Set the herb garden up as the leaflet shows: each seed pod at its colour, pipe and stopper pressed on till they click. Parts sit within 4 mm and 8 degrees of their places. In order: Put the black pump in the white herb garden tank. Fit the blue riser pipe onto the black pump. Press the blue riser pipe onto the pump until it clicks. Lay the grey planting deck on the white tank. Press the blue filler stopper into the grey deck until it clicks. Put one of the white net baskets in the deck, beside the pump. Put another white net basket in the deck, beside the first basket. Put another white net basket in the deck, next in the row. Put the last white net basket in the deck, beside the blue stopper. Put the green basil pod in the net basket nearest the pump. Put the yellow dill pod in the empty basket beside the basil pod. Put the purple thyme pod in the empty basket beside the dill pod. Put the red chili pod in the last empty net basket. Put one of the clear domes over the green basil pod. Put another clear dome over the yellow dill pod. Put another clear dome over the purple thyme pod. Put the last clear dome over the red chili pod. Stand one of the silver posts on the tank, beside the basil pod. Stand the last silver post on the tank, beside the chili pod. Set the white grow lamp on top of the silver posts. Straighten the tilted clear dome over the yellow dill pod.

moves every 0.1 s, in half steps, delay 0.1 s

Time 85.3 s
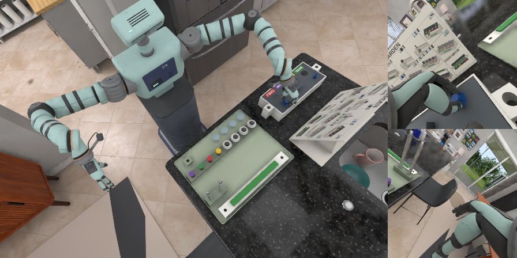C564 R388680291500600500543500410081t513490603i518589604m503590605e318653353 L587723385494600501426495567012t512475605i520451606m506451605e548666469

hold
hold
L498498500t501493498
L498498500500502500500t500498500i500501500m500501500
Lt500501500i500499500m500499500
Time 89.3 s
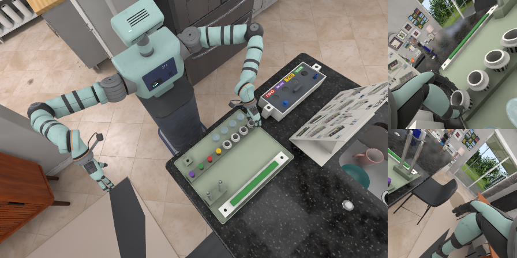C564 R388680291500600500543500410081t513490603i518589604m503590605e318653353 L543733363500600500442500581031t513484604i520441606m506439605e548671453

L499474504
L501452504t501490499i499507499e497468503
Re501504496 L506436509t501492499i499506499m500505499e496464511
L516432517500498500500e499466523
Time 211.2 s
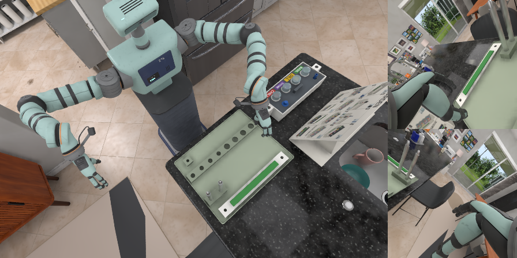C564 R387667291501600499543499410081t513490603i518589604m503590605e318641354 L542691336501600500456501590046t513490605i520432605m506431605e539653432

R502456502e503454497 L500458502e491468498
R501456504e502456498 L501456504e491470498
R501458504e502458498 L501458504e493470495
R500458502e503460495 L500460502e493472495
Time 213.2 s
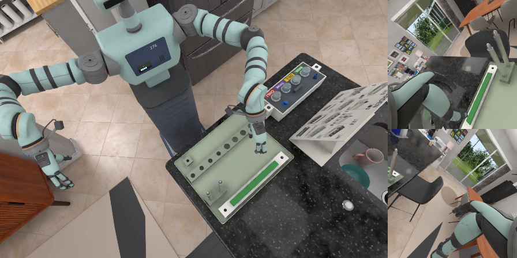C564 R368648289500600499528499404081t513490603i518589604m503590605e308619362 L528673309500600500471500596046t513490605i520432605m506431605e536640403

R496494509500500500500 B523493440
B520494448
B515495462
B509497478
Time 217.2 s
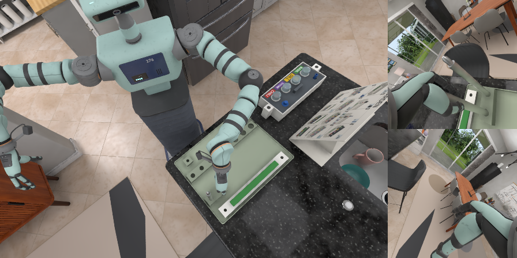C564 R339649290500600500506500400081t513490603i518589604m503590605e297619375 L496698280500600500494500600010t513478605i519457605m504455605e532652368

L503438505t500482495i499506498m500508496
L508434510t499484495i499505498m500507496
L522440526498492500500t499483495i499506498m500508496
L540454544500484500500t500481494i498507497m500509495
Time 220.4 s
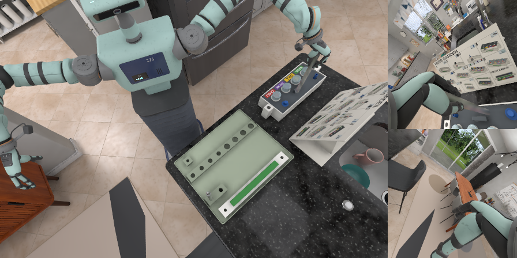C564 R339649290500600499506499400081t513490603i518589604m503590605e297619375 L603670397497600498405498532009t513478605i520457605m506454606e536611461

L569492575502476500500
L569492575502476500500
L570492577500476498500
L569494575500476498500
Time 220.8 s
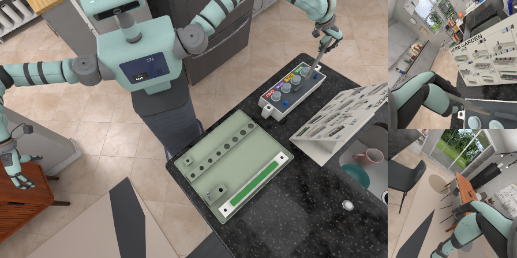C564 R339648290500600499506499400081t513490603i518589604m503590605e297619375 L619669415496600498401497515009t513478605i520457605m506454606e537612460

L569496575502476500500
L569500573502478500500
L558512561502482500500
L545524546502486500500
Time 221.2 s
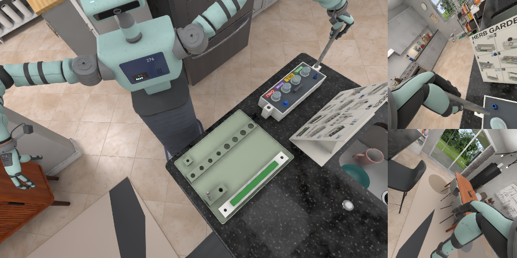C564 R339648290500600499506499400081t513490603i518589604m503590605e297619375 L634669432496600497400496497009t513477605i520457605m506454606e543616455

L526528525502492498500
L508526509
L498516502t502482495i498505498m499511494
Lt502484495i498504498m499510494
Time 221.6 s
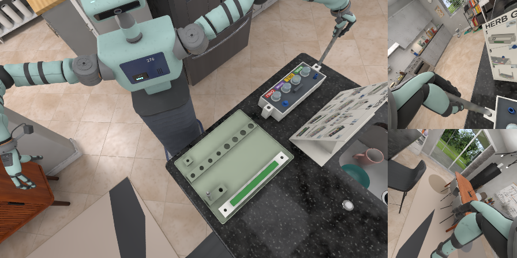C564 R339648290500600499506499400081t513490603i518589604m503590605e297619375 L641675439497600498401497490009t513477605i520457605m506454606e547621449

L498496498t501485496m498510495
hold
hold
L498502498502500500500
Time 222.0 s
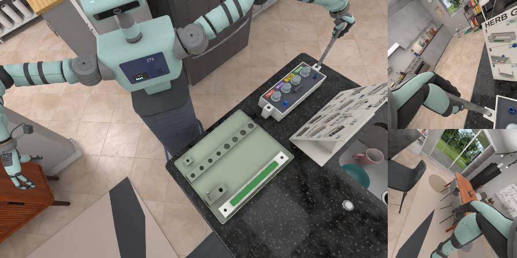C564 R339648290500600499506499400081t513490603i518589604m503590605e297619375 L641676439497600498401497490010t513478605i520456605m505454606e547621449

L498506498504500499500
L498504500
hold
hold
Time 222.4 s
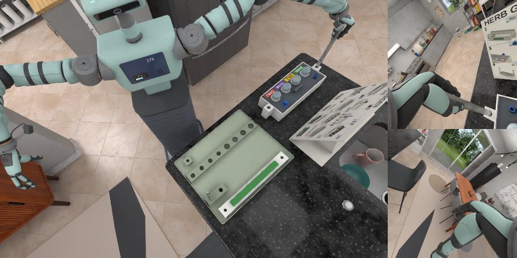C564 R339648290500600499506499400081t513490603i518589604m503590605e297619375 L641678439497600500401497490010t513478605i520456605m504455605e547621449

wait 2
Lt499484496i499504499
L494496499
L493494497
hold
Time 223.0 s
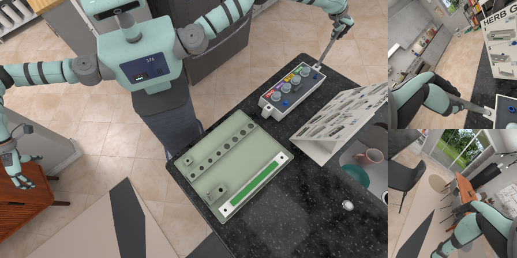C564 R339648290500600499506499400081t513490603i518589604m503590605e297619375 L640678438497600500401497490010t513478605i520456606m504454606e547621449

hold
hold
L498498502
L498502502502500500500
L498504500t498485495
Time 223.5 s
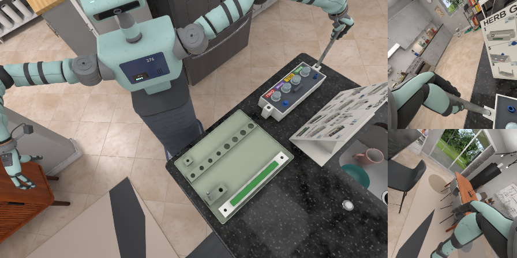C564 R339648290500600499506499400081t513490603i518589604m503590605e297619375 L640678439498600500401497490010t513478605i520456606m504454606e547621449

L498508500
L498510500
L498514500
L496518501t499483495m500510495
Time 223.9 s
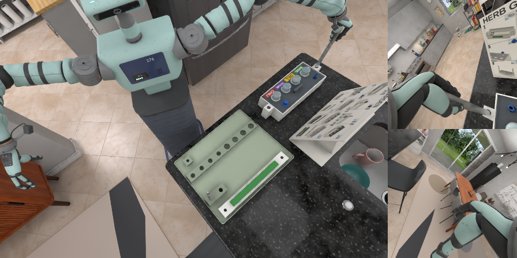C564 R339648290500600499506499400081t513490603i518589604m503590605e297619375 L640680439498600500401498490010t512478605i519457606m504455605e547621449

L498518500t499481495i499505498m500510495
Lt499480494i499506498m500511494
Lt499479494
hold
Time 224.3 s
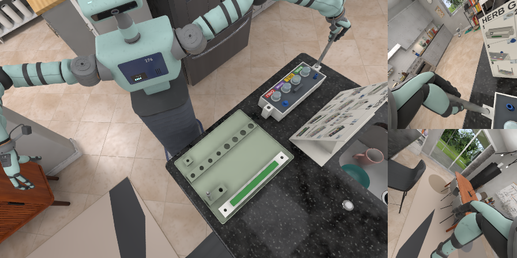C564 R337649290501600499506499400081t513490603i518589604m503590605e297619375 L639680439498600500401498490009t512478605i520457605m504455605e547621449

L506514499t499479493
L504506499t502479494i498508496m500509496
L504496501
L504486501
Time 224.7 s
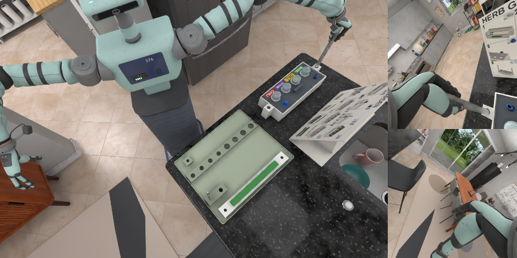C564 R338649290500600499506499400081t513490603i518589604m503590605e297619375 L640680438498600501401498490009t512478605i520458605m504455605e547621449

L502480502t501482495i498505498
L498482500t501485496i498504498m501508496
hold
Lt500485496
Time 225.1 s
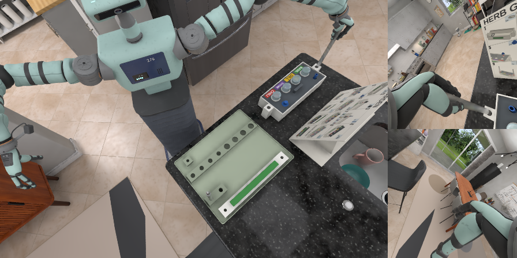C564 R339648290500600499506499400081t513490603i518589604m503590605e297619375 L641678439497600501401497490010t513478605i520457605m505454606e547621449

hold
hold
L498498500498500500500
L498498500498500502500
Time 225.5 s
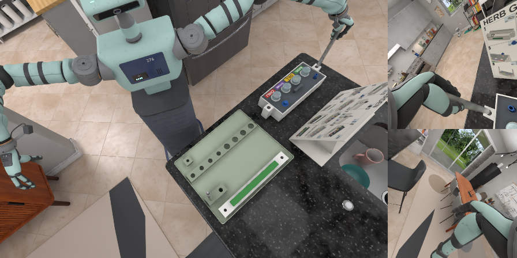C564 R339648290500600499506499400081t513490603i518589604m503590605e297619375 L640678438498600500401498490010t513478605i520457605m506454606e547620449

L498502500
L498506498
L498508498
L498508500
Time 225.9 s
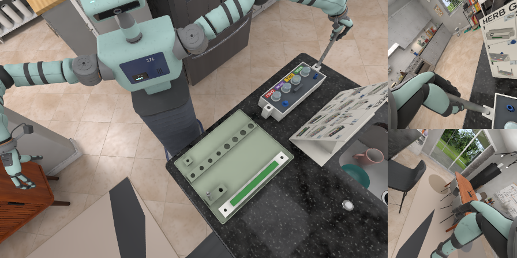C564 R339648290500600499506499400081t513490603i518589604m503590605e297619375 L640679438496600500401496490010t513478605i520457605m506454606e547621449

L498512500
L498514500
L498508500
Li499504499m498509496
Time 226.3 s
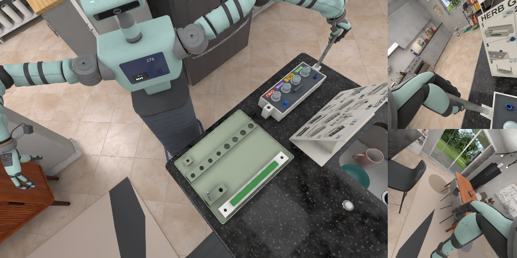C564 R339648290500600499506499400081t513490603i518589604m503590605e297619375 L640683438496600500401496490010t513478605i520457605m506454606e548622448

hold
hold
L498510500
L498526500
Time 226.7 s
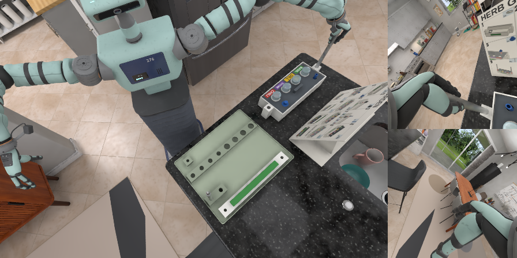C564 R339648290500600499506499400081t513490603i518589604m503590605e297619375 L640683438496600500401496490010t513478605i520457606m505454606e548622448

L500534500
L500534500
L498528500
L498522500500500500500
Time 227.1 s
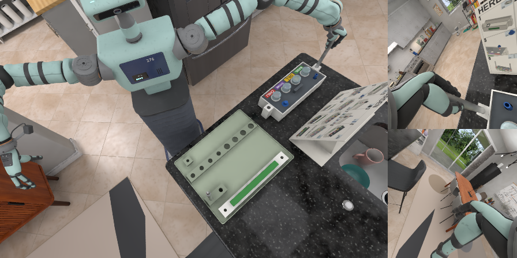C564 R339648290500600499506499400081t513490603i518589604m503590605e297619375 L640691438496600500401496490010t513478605i520457606m505454606e549624446

L498510500
hold
Lt500483495i499505498m500510495
Lt501481494i499506497m500511494
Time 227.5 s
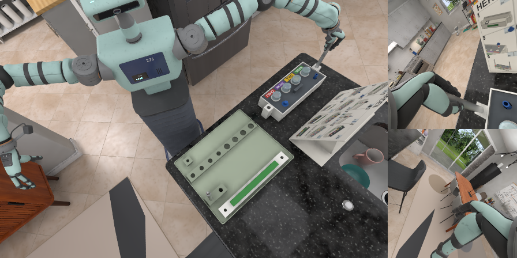C564 R339649290500600499506499400081t513490603i518589604m503590605e297619375 L640694438496600500401496490010t513478605i520457606m505454606e550625445

Lt500488497i499503499m500507497
Lt500496499i499501500m499503499
L498498500500502500500t500501500i499499500m499500500
L498498500498504500500t500501500i500498500m499499500
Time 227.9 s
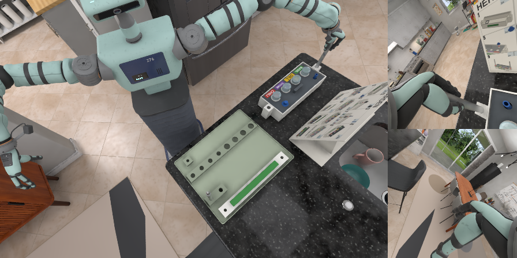C564 R339648290500600499506499400081t513490603i518589604m503590605e297619375 L640694438496600500401496490011t513479605i520457606m505454606e550625444

L498494500t500501500i500498500m499498500
L498472500500502500500t500502500i500497500m499497500
L498446500t500504500i500493500m500493500
L498428502t500508499i500484500m500487499
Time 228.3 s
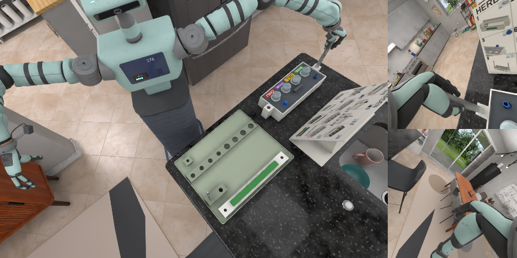C564 R339648290500600499506499400081t513490603i518589604m503590605e297619375 L640690438496600500400496492016t513481605i520454605m504451606e549624446

L496422501t500511499i500481500m501483499
L494422499t500510500i500484500m501486500
L490426494t500504500
L474442473500508500500t500499500m500496500e482486530
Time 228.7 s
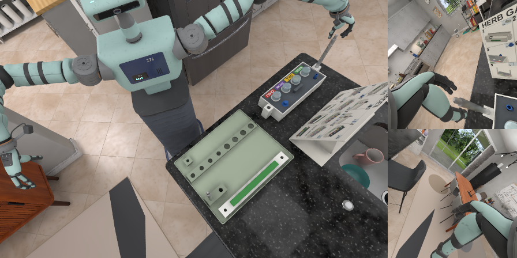C564 R339648290500600499506499400081t513490603i518589604m503590605e297619375 L640674438496600500400496492046t513492605i520434606m505433606e547620449

L455462452500518500500
L437480438498522500500i500499500
L427492428498522500500
L422500423500522500500
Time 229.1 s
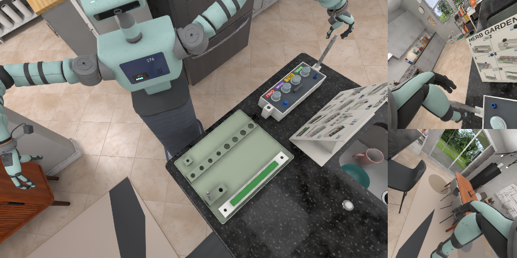C564 R339648290500600499506499400081t513490603i518589604m503590605e297619375 L629667427497600500400497505046t513490605i520432606m505431606e541616457

L421502421500522500500
L423504418498522502500
L423504420498522502500
L424504422498522502500
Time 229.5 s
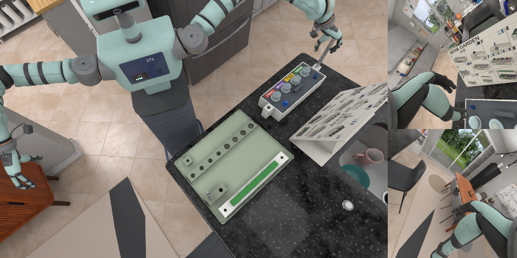C564 R339649290500600499506499400081t513490603i518589604m503590605e297619375 L613667409498600501402498521046t513490605i520432606m505431605e536611461

L423504420497522503500
L423504420498524502500e505504497
L424504422498524502500e510508492
L424504422498522500500e511506485
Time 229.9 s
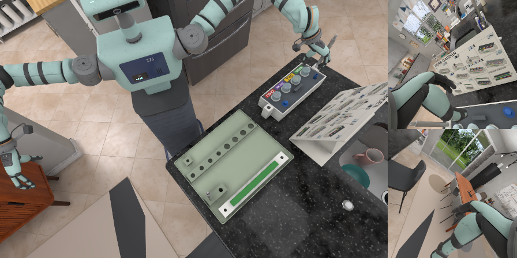C564 R339648290500600499506499400081t513490603i518589604m503590605e297619375 L597668391498600501408498538046t513490605i520432606m505431605e535610461

L424504422498522500500e516506480
L424504422498522502500e521510475
L424502422498522502500
L424502422500522500500
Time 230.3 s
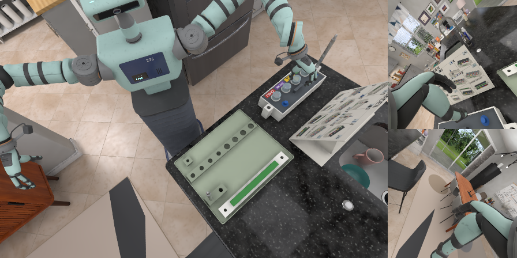C564 R339649290500600499506499400081t513490603i518589604m503590605e297619375 L580669374498600501415498553046t513490605i520432606m505431605e539612457

L426502424500522500500
L426502424498522502500
L426502424498522500500
L426502424498522500500
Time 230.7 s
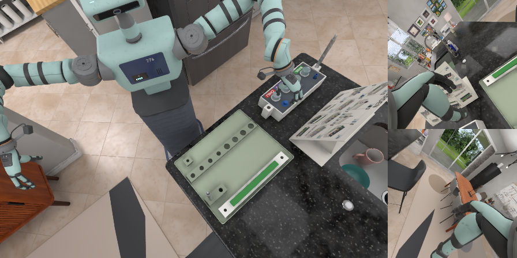C564 R339649290500600499506499400081t513490603i518589604m503590605e297619375 L564670356499600501425498566046t513490605i520432606m505431605e546616447

L427500426498522500500
L425500426498522500500
L424500424498522500500
L426500424500522500500
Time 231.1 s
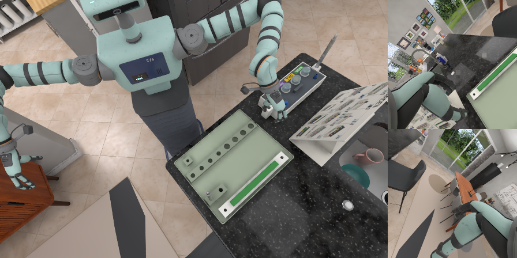C564 R339649290500600499506499400081t513490603i518589604m503590605e297619375 L547671338499600501437499578046t513490605i520432606m505431605e552623431

L427500426500522500500e503530411
L427500426498522500500e496526413
L427500426498522498500e486522409
L425500426498522498500e481524410
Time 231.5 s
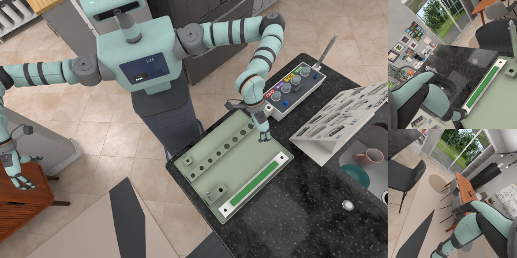C564 R339649290500600499506499400081t513490603i518589604m503590605e297619375 L531671320499600501452499588046t513490605i520432606m505431605e553631411

L425500428498522500500
L427500426498522500500
L429502425498520500500
L427502426498520500500
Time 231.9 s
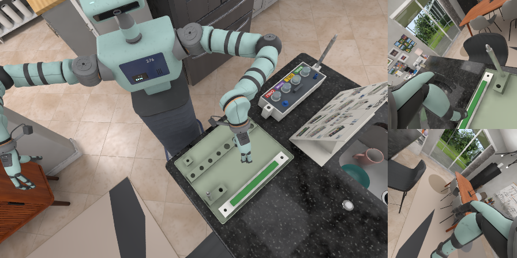C564 R339649290500600499506499400081t513490603i518589604m503590605e297619375 L514672303500600501467499594046t513490605i520432606m505431605e547636390

L427500426498522498500
L429502427496520499500
L429502427496518501500
L431502429498518500500
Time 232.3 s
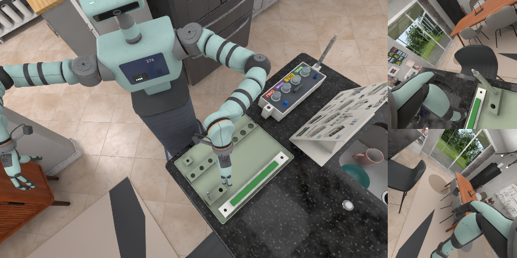C564 R339649290500600499506499400081t513490603i518589604m503590605e297619375 L498673286501600501482500598046t513490605i520432606m505431605e536640373

L437502434498516500500
L452504449498512500500
L468504466498508500500
L486502485
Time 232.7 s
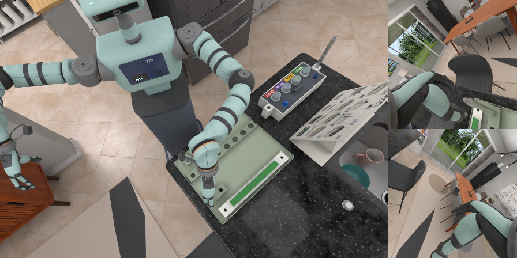C564 R338649290500600500506499400081t513490603i518589604m503590605e297619375 L485674272501600501493499600046t513490605i520432606m505431605e521642360

hold
hold
L505496503498500500500
hold
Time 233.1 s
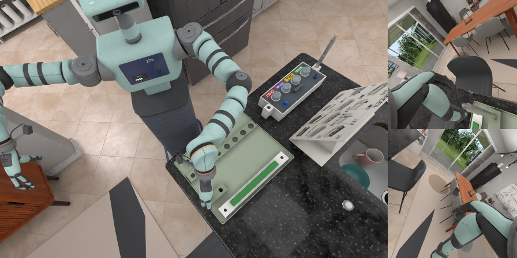C564 R339649290500600499506499400081t513490603i518589604m503590605e297619375 L484675270500600500494500600046t513490605i520432606m505431605e519642358

L503502503t500497500i500503500m500503500
L505524505t500495500i500505500m500505500
L509548504t500495500i500505500m500505500
L509560504t500495500i500506500m500505500
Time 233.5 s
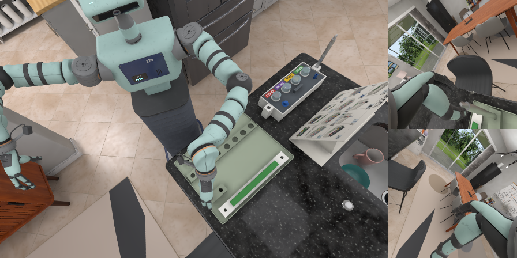C564 R338649290500600500506499400081t513490603i518589604m503590605e297619375 L484679270501600500494500600040t513487605i520435606m505434606e519644358

L505564505t500496500i500506500m500505500
L503564503t500496500i500506500m500505500
L502560502498500500500t500496500i500506500m500506500
L500548502t500496500i500506500m500506500
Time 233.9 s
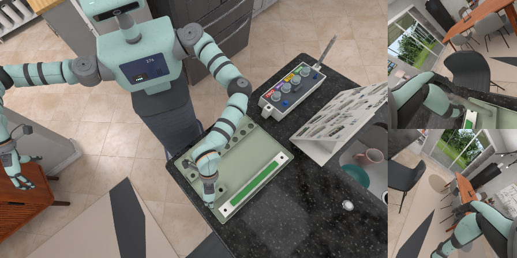C564 R339649290500600499506499400081t513490603i518589604m503590605e297619375 L485694270501600500494500600029t513482605i520442606m505440606e520651359

L501534504t500495500i500506500m500506500
L503516503t499495500i500506500m500506500
L503504503t499498500i500506500m500506500
Lt499500500i500507500m500506500
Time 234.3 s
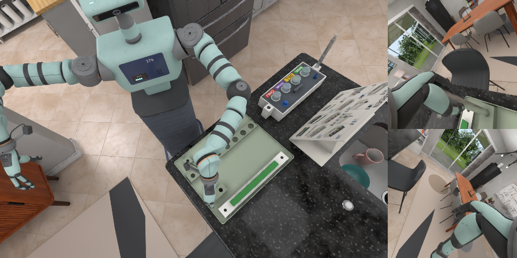C564 R338649290500600499506499400081t513490603i518589604m503590605e297619375 L485700270500600499494501600018t513479605i520449606m505448606e520656360

Li500507500m500506500
Li500506499m500506499
Lt500496499i499503499m500501499
Lt501488497i499504498m500502498
